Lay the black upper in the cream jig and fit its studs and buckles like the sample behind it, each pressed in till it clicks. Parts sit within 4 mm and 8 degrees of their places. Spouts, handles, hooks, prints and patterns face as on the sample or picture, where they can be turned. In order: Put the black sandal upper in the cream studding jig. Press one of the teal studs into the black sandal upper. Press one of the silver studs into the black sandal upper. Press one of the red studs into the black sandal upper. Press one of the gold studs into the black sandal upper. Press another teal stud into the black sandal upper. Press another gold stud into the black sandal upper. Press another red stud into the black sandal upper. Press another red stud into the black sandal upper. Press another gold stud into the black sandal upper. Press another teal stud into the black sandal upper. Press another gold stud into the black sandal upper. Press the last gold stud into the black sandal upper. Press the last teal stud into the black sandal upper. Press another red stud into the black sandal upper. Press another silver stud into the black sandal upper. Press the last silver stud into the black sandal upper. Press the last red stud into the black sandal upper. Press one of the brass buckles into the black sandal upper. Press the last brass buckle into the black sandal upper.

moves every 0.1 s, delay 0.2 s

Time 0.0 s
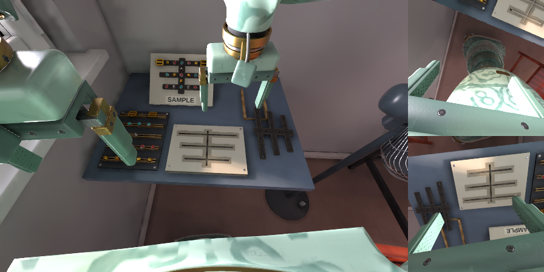C557 R515570314500600500400500492110e586511303 L460551271500600499600501509110e391511280

hold
B499497498
B495488493
B490478486
B487469480
L504499498 B484463476
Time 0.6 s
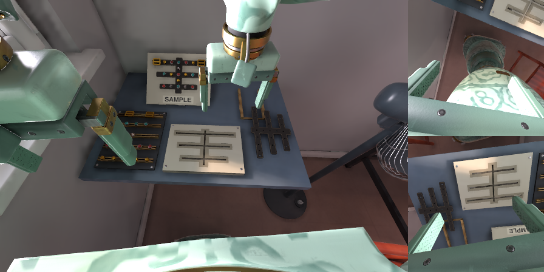C557 R515570314501600500400501492110e587511303 L461551271500600499600500509110e392511280

B483461475
R500499499 B484463476
B487469480
B490477485
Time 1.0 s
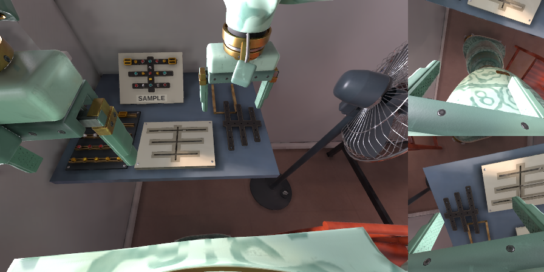C557 R515570314500600500400500492110e586511303 L460551271499600499600501509110e391511280

B495487492
hold
hold
hold
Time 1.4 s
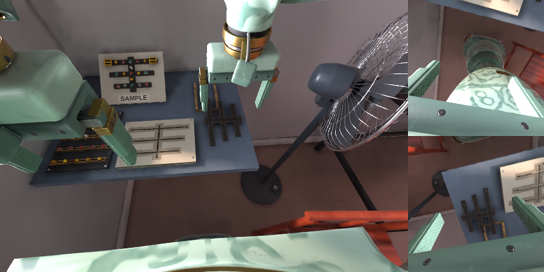C557 R515570314500600500400500492110e586511304 L460551271499600499600501509110e391511280

hold
hold
hold
hold
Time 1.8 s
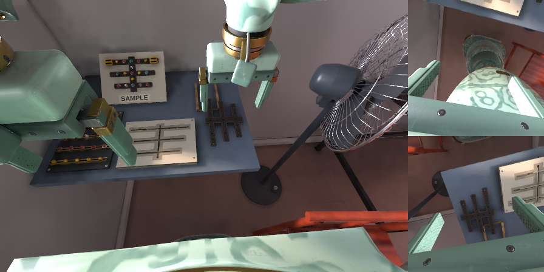C557 R515570314500600500400500492110e586511303 L460551271499600499600501509110e391511280

hold
hold
R501503505500500500460
R501509512501500500460
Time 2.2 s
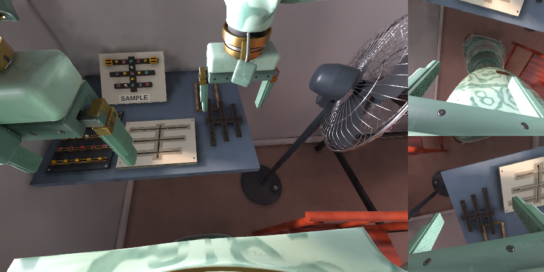C557 R515570314500600500400500492110e586511303 L460551271500600499600501509110e391511280

R501517522502500501460
R501523531502500501462
R502528537502500501500
R502530541502500501500
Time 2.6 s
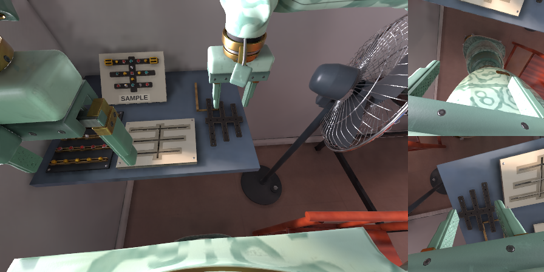C557 R516577323499600502400500492032e585516305 L460551271500600499600501509110e391511280

R502531542503500501500
R502531542503500501500
R502531540503500501500
R503532538503500501500
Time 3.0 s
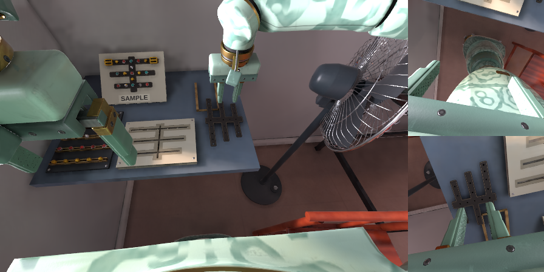C557 R516591341498600504400499492032e582524308 L460551271500600499600501509110e391511280

R502534531503500502500
R501535524
R500535516502500501500
R500533510503501501500
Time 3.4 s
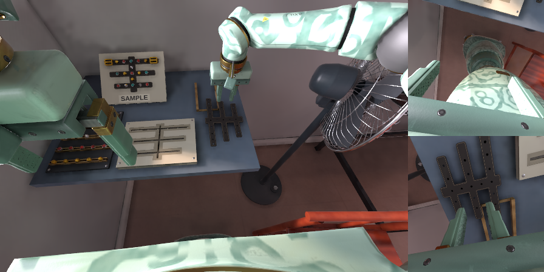C557 R517606355497600507400497492032e576534311 L460551271499600499600501509110e391511280

R500526505
R500517501501500500500
R500508500
hold
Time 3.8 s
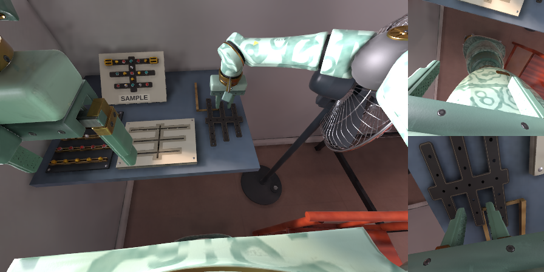C557 R518618358496600509400497492032e574541311 L460551271500600499600501509110e391511280

hold
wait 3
R500498499
hold
hold
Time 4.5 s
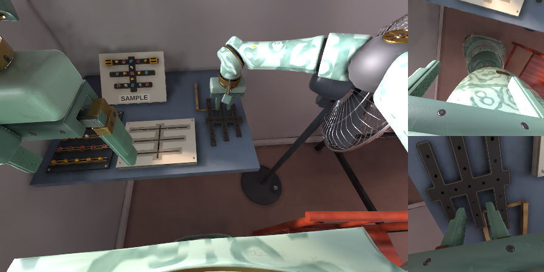C557 R518619358496600509400497492032e574542311 L460551271500600499600500509110e391511280

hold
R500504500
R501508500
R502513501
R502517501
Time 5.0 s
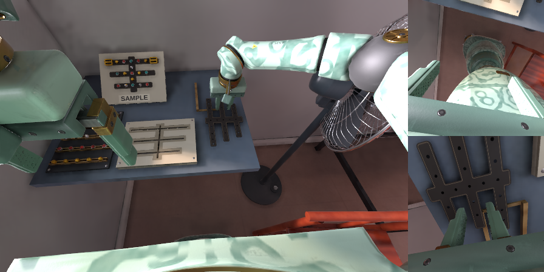C557 R518620358496600509400497492032e574543311 L460551271500600499600500509110e391511280

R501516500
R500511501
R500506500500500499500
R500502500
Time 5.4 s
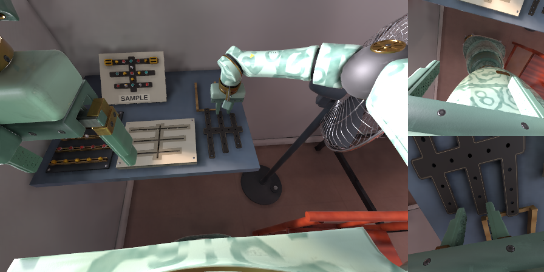C557 R518626359496600509400497492032e573547311 L460551271500600499600501509110e391511280

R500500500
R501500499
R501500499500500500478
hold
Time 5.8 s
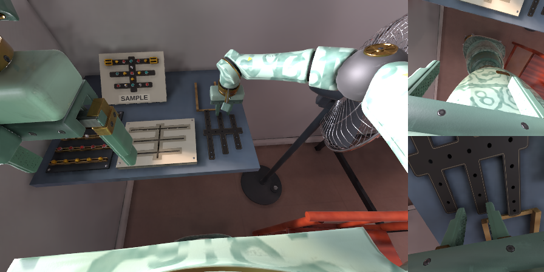C557 R518628359497600509400498492032e572547311 L460551271500600499600500509110e391511280

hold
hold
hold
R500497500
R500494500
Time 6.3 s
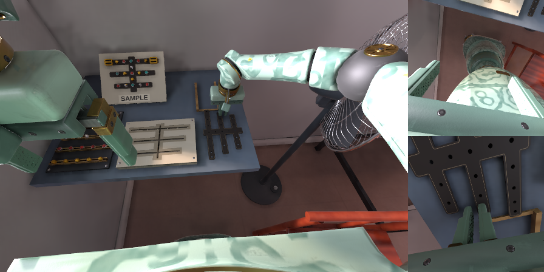C557 R518628359497600509400498492010e572547311 L460551271500600499600500509110e391511280

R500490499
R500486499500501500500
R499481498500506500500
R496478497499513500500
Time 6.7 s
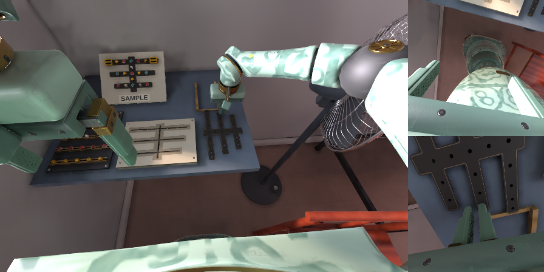C557 R518624359497600509400498493010e573544311 L460551271500600499600500509110e391511280

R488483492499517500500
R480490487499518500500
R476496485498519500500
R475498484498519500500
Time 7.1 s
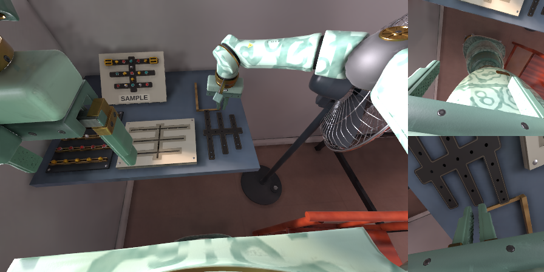C557 R513617356499600508401498516010e571541312 L460551271500600499600501509110e391511280

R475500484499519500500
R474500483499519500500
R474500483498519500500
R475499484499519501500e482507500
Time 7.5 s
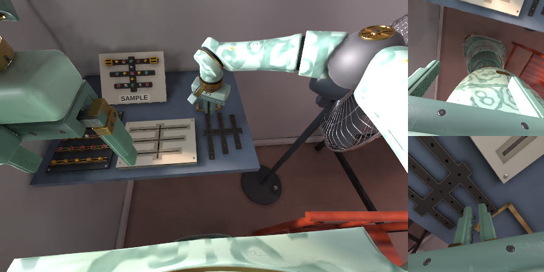C557 R502616349501600506410498544010e563541313 L460551271500600499600501509110e391511280

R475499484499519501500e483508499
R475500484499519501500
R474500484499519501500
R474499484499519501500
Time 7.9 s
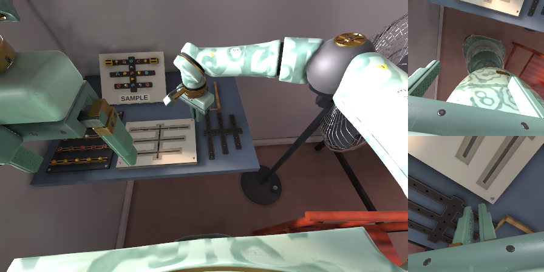C557 R491617342502600504427499568010e554544312 L460551271499600499600501509110e391511280

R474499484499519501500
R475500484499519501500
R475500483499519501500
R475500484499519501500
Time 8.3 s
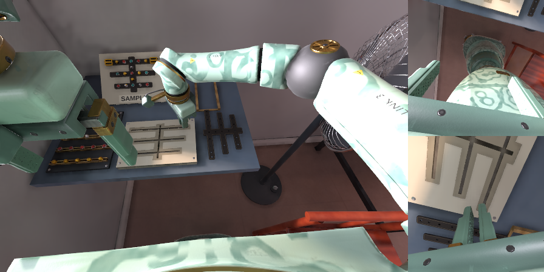C557 R479617335502600502450499587010e545546311 L460551271500600499600501509110e391511280

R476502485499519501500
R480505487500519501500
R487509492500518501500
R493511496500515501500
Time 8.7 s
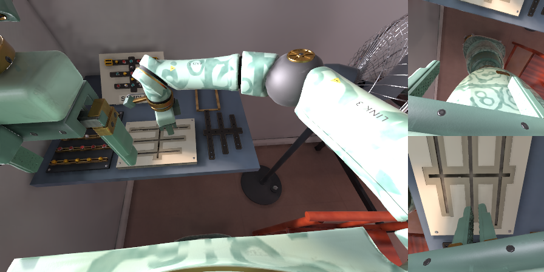C557 R469618328501600500478500597010e537549308 L460551271500600499600501509110e391511280

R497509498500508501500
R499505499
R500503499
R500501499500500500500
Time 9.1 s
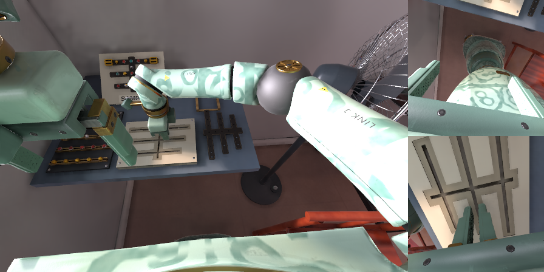C557 R467622327500600500492500600010e535552307 L460551271500600499600501509110e391511280

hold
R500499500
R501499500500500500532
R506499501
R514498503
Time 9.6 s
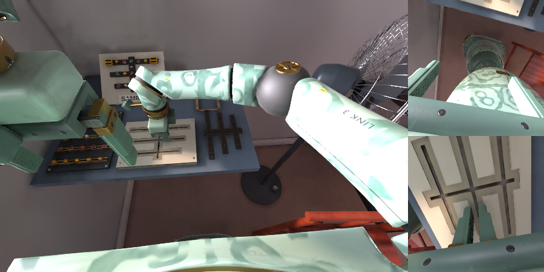C557 R467622327500600500492500600010e535552307 L460551271500600499600500509110e391511280

R527497506
R538496507501500501500
R546496509e547499508
R550496510e548498505
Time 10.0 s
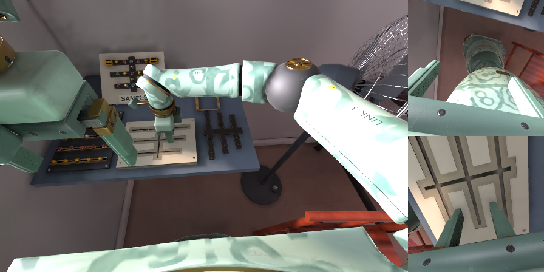C557 R476621329500600501492499600042e547551311 L460551271500600499600500509110e391511280

R551496510e547496502
R551495510
R550496510
R549497510501500500500
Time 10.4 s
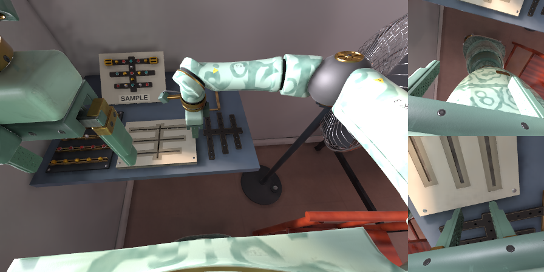C557 R497619334498600501492498600042e568549311 L460551271500600499600500509110e391511280

R546500509
R539504508
R526508505
R513510502
